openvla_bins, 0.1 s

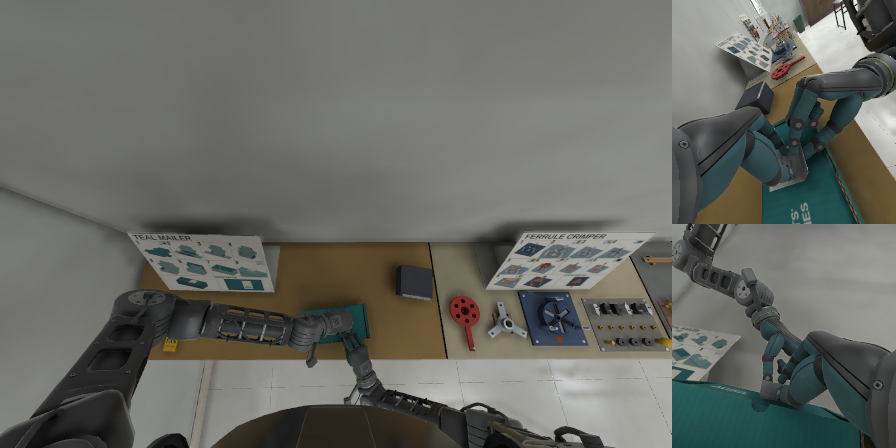R 21 371 762, -50 -59 64, 7 -76 -65, 2, tips 13 32 125, 16 54 125, 6 44 64, -10 43 56. L 17 347 785, 1 37 93, -96 26 -9, 9, tips 15 -29 124, 16 -62 125, 6 -43 75, -10 -40 67. Base. Head 0 69. Camera 1697, 0 -36 -93

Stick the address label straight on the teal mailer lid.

128 129 128 128 128 128 14 128 128 128 128 128 128 128 128 128 128 127 129 128 129 128 128 128 128 19 128 128 128 128 128 128 128 128 128 128 128 128 128 128 128 128 128
